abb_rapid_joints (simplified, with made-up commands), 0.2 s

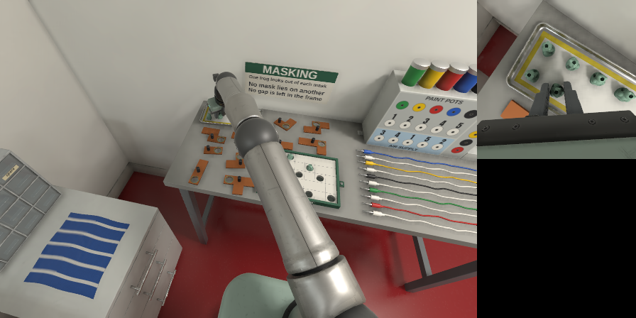R joints -34 73 -16 37 25 49 160, 739 413 33, 30 25 -92, 64 -77 0, 22. Torso joints 499. Camera 6 166 704, 60 13 -79, 22 -98 0
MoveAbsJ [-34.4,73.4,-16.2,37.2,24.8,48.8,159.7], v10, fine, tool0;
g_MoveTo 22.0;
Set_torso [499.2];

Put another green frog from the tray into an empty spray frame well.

MoveAbsJ [-34.6,67.0,-15.3,46.1,25.0,46.7,156.3], v200, fine, tool0;
g_MoveTo 16.0;
